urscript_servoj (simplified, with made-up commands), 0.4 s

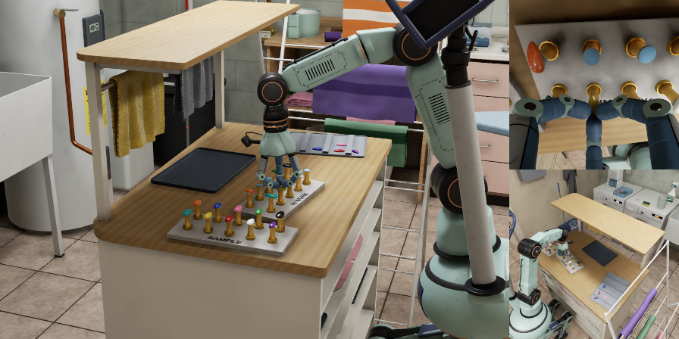R joints -17 3 100 -1 70 150, 395 125 911, -11 2 -99, -68 -73 6, 7, tips 0 -13 131, 9 5 130, -9 5 131. Torso joints 82. Base. Camera -60 1735 1600, 29 -89 -36, -95 -31 0
servoj([-0.2991, 0.0543, 1.7417, -0.0130, 1.2278, 2.6190])
rq_move(243)
set_thumb([0.000, -0.013, 0.131])
set_index([0.009, 0.005, 0.130])
set_middle([-0.009, 0.005, 0.131])
set_torso([0.082])
set_base([0.000, 0.000, 0.0000])

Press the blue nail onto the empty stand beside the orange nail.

servoj([-0.2062, 0.0342, 1.7125, -0.0007, 1.3070, 2.5027])
rq_move(214)
set_thumb([0.000, -0.019, 0.133])
set_index([0.017, 0.010, 0.133])
set_middle([-0.017, 0.010, 0.132])
